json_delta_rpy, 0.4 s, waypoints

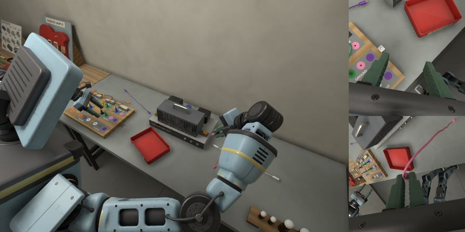R 514 -464 341, 11 58 -80, -28 -76 -59, 9. L 426 155 214, 34 -47 -81, -82 -57 -1, 60. Base. Camera 55 -575 864, 60 40 -70, 55 -84 -1

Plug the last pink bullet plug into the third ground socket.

{"right": {"position": {"x": -3.6, "y": 59.9, "z": 74.5}, "rotation": {"roll": -13.6, "pitch": -14.4, "yaw": 21.2}, "grip": 0.00}, "left": {"position": {"x": -4.4, "y": -4.4, "z": 7.1}}, "base": {"forward": 0.1, "left": 0.2, "turn_left": 0.0}}
